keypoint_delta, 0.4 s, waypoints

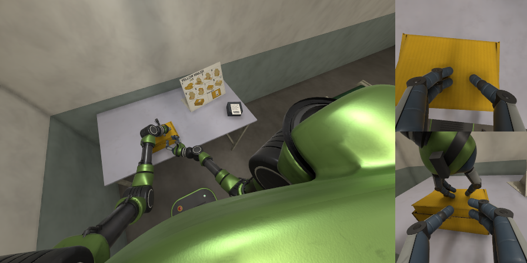R -190 830 407, -61 27 74, 77 0 63, 26, tips 0 -22 146, 12 21 147, -12 21 147. L -254 849 480, -20 91 37, 89 0 46, 29, tips 0 24 146, 12 -23 147, -12 -22 146. Base. Camera 972, 0 87 50, 100 0 0

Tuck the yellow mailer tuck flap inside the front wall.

R556451549498561451495562467t500499500i500501500m500501500 L502517494506500502498500499t500500500i500501500m500499501 B500500500
